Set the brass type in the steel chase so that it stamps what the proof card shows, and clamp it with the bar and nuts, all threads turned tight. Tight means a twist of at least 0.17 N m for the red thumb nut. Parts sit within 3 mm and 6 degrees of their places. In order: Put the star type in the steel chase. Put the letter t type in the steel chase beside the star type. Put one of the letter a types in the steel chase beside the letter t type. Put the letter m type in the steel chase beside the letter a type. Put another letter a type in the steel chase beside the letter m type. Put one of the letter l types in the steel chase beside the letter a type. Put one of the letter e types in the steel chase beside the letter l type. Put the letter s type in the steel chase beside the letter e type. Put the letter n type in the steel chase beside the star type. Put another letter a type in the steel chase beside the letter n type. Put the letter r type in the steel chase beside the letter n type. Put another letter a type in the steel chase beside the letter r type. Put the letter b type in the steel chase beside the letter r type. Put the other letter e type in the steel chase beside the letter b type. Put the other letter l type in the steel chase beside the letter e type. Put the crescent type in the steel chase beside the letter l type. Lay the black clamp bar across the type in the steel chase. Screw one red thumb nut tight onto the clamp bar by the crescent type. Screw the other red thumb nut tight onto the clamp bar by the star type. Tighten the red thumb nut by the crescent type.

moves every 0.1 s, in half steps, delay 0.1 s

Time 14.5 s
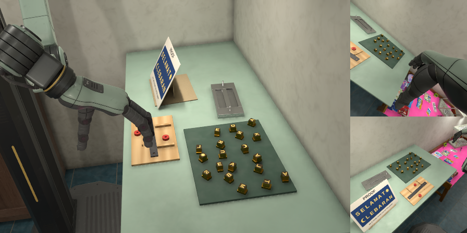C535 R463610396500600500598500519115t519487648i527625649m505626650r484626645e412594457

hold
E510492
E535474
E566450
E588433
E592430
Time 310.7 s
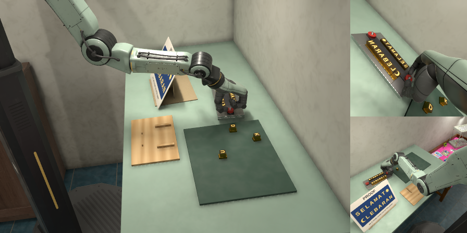C535 R543683521500600500594500535008t522536628i524574630m508552588r486548578e433608518

Rm500500497r500501497
Rt500507498i501493497
Ri501492496m500500498r500501498
R500502500500504500500t500508497
R500502500500508500500
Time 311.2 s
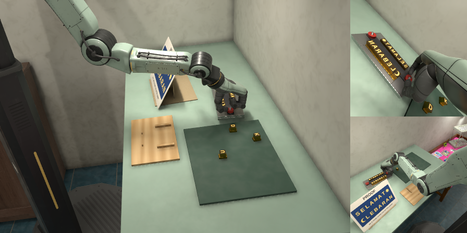C535 R543682522500600500594500535008t522536629i524574631m508552584r486550574e433608518

R500502500500512500500t501510497i502491496m500501498r500500499
R500502500500516500500
R500502498500516500500t503511496i502490495r500500498
R500502500498516498500
R500502500498518500500t503512495i501489494m500500499
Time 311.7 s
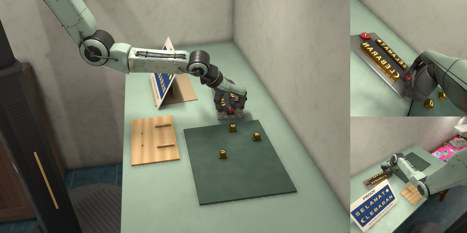C535 R543682521500600500597500523008t521536629i524574631m508553582r486550572e431609520

R500502500500520500500
R500502500500522500500t504513495i502488494m500500498r500501499
R500502500500522500500
R500502500500522500500t505514494i502487494r500501499
R500502500500522500500t505515493i502487493m500500499r500500499
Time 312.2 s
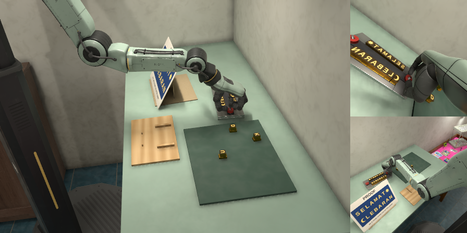C535 R543682521500600500600500504008t519536629i524574631m508553580r486551571e428610522

R500502500500522500500
R500502500498524500500t507516492i503486493m500500498r500500499
R500502500498524500500t507517492i503485493r500501498
R500502500500526500500i502485492
R500502502500526500500t508518492i502484492m500501499
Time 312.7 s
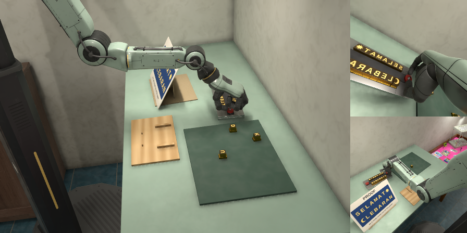C535 R543682521500600500599500483008t518536629i525573631m508553578r486551569e427611524

R498504500500524500500t509518491i502485492m500501498r500500499
R498504498500516500500
hold
Rt510517492i501486493
Rt511517492
R500500500500500500500
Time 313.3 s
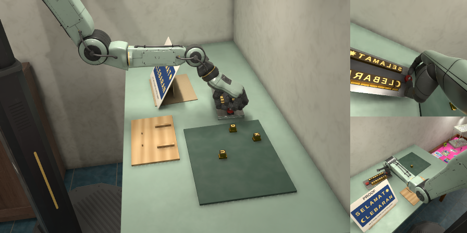C535 R543682522500600500596500471008t516537629i525574631m508554576r486551568e427611525

hold
hold
hold
Rt508515493i502488494
R500502498500504500500t504506498i501495498
R498504496500506500500t499500500i500501500
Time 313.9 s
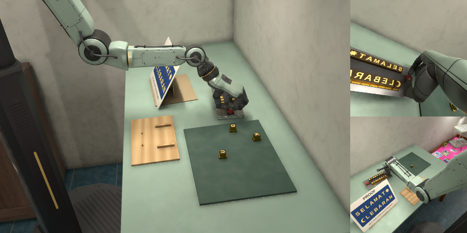C535 R543682522500600500596500472009t518536629i524574631m508554576r486551568e427611525

Rt500499500
hold
Rt500498500i500502500
Rt499497500i499503500
Rt499494500i499504500
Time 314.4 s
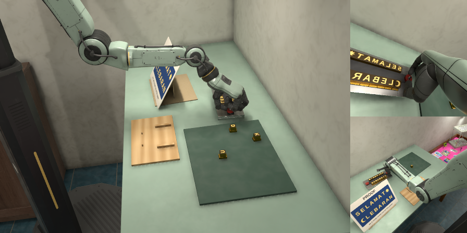C535 R542683521500600500595500469011t519535629i524575631m508554576r486551568e427611525

Rt500496500i499504500m500499503r500499502
Rt503500500m500499507r500498506
Ri500501499m500500507r500497508
Rt503502500m500500507r500498508
Rm500500506r500499506
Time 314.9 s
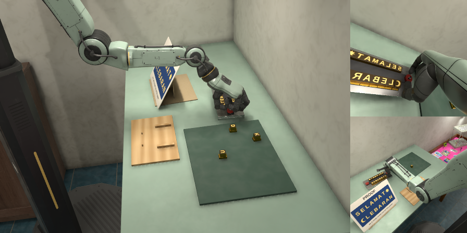C535 R542683521500600500595500469016t521532629i523580631m508553583r487549575e427611525

Rt501501500m500499505
Rm500499504
Rm500500502
hold
Rt501499500i500501500
R500488500t500495500i499505500
R500472500t500494500i499506500
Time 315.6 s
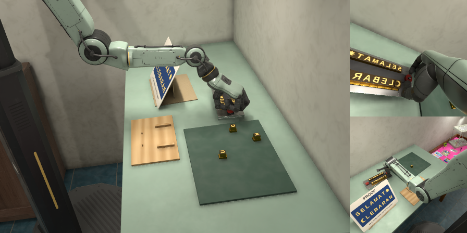C535 R542683521500600500595500469015t522533629i523580630m508553589r487548579e427611525

R498450502
R496432504500498500500
R488416509500494500500
R477408517500488502500
R463424528500478502500
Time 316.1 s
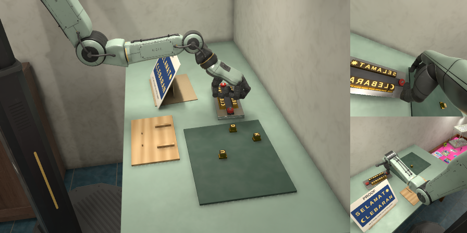C535 R541667522501600500596499471023t522527629i522586630m508553589r487548579e424612525

R448452540500470502500
R444480541500470502500
R450494538500474502500
R461500530502478502500
R473502521502484502500
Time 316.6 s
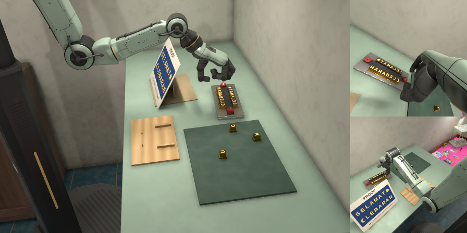C535 R528655531501600499600499495023t522527629i522586630m508553589r487548579e413615525

R485502511500492500500
R494502506500496500500
hold
hold
hold
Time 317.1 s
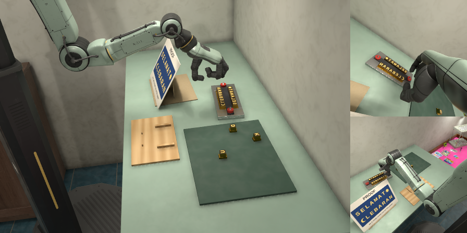C535 R524655534501600499600499503023t522527629i522586630m508553589r487548579e410615525

hold
hold
hold
hold
hold
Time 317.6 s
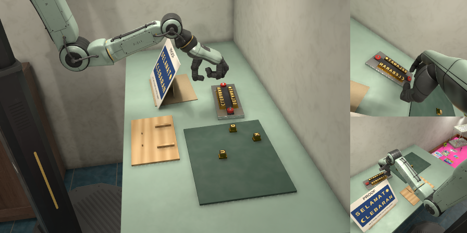C535 R524655534501600500600499503023t522527629i522586630m508553589r487548579e410615525

hold
hold
hold
hold
hold
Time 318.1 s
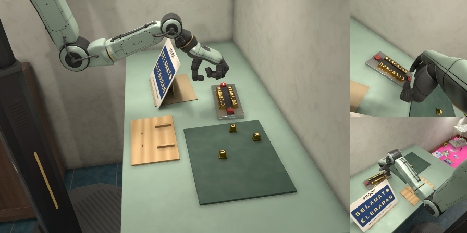C535 R524655534501600500600499503023t522527629i522586630m508553589r487548579e410615525

done
